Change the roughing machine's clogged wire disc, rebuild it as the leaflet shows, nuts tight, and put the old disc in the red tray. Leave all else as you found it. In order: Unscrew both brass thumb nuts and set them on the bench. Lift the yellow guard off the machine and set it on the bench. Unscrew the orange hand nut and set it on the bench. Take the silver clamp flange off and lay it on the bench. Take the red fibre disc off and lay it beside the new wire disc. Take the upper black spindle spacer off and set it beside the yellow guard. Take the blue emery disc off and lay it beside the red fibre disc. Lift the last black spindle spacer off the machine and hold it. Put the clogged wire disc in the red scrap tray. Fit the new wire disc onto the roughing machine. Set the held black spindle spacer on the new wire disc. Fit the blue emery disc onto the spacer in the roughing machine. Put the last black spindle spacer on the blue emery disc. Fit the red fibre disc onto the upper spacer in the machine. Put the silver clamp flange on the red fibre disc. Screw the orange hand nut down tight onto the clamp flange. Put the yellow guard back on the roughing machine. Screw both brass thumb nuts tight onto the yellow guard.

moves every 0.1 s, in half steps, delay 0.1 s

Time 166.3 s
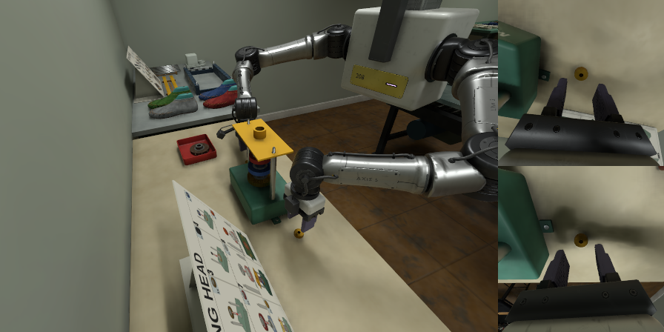C537 R495631444500600500448500585045e497565523 L531631356500600500552500414045e609573338

hold
hold
hold
R500518500 L500516500
R500538500 L500534500
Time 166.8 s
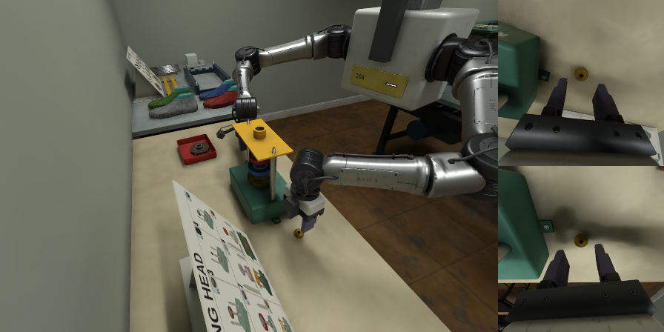C537 R494632444500600500448500585045e497566523 L530632356499600500552500415045e609573338

R501546503 L502544501
R501544503 L502544501
R500542500 L500542500
R498538499500500500460 L498538499500500500460
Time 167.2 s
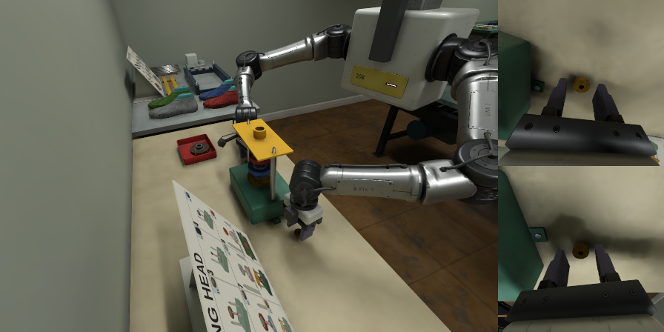C537 R495641444500600500448500585045e498570522 L531641356500600500552500414045e609577339

R501522498500500500460 L500524500500500500460
R500506500499500502460 L500508500500500500460
hold
R497498501500500500460 L500498500
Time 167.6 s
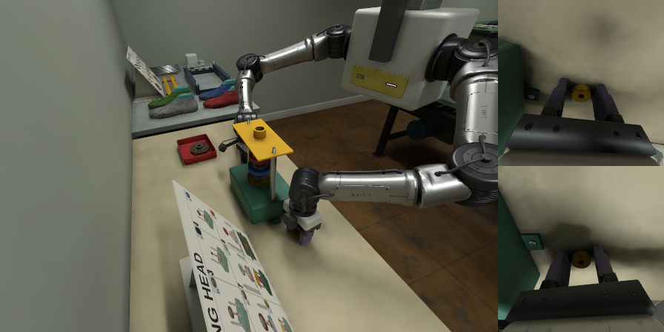C537 R495645444500600500448500585032e499573521 L530645356500600500552500414038e609580341

R500500500 L500498500500500500462
hold
L500500500
R500500500
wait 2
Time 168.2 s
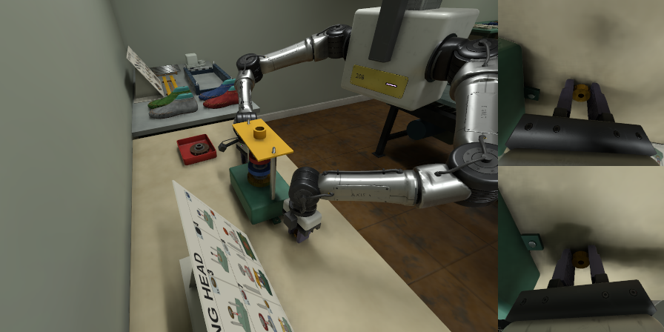C537 R494645444500600500448500585026e499573521 L531645356500600500552500414026e609580341

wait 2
R500466500500496500500 L500466500500494500500
R498430499500490500500 L500432500500486500500e502464485
R495400497500480500500 L497400498500478500500
R493386496500474500500e489436510 L497384498501472498500
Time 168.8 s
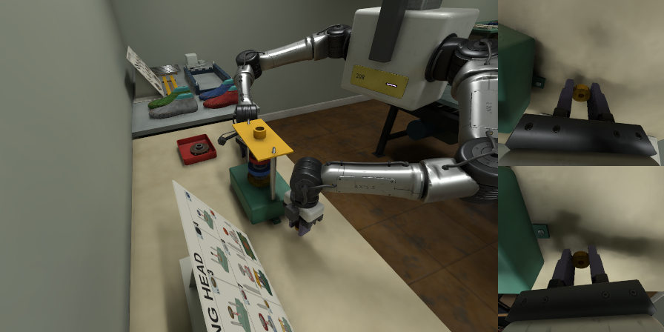C537 R494635444500600500443500582026e498569523 L531635356500600500558500418026e609576339

R494376494500472500500 L495378501501468498500
R495376490501472498500 L492380505500468500500
R494378482501472498500 L490378508500468500500
R496380476500472500500 L484380514500468500500e477442503
